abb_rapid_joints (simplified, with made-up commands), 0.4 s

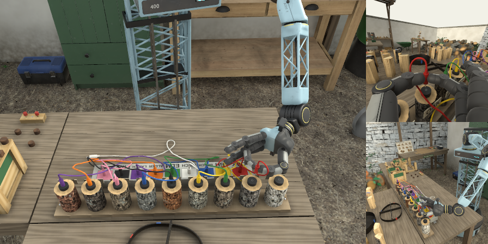R joints -48 88 -37 74 117 -56 60, 891 84 979, 58 -81 -8, -81 -58 0, 3, tips 0 -16 157, 30 96 176, 0 10 160, -30 95 176. Torso joints 716. Camera 1418 -291 1751, -70 19 -69, 28 96 -1
MoveAbsJ [-47.7,88.1,-37.3,74.2,117.1,-55.6,60.0], v10, fine, tool0;
g_MoveTo 3.4;
Set_thumb [0.0,-16.5,157.1];
Set_index [30.3,95.6,176.4];
Set_middle [0.0,10.2,160.1];
Set_ring [-30.3,94.6,176.4];
Set_torso [716.3];

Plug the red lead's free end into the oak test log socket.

MoveAbsJ [-47.3,89.0,-37.6,73.9,116.0,-54.6,61.0], v30, fine, tool0;
g_MoveTo 0.0;
Set_thumb [0.0,-2.5,149.1];
Set_index [30.3,90.2,178.5];
Set_middle [0.0,-12.8,145.1];
Set_ring [-30.3,88.6,178.4];
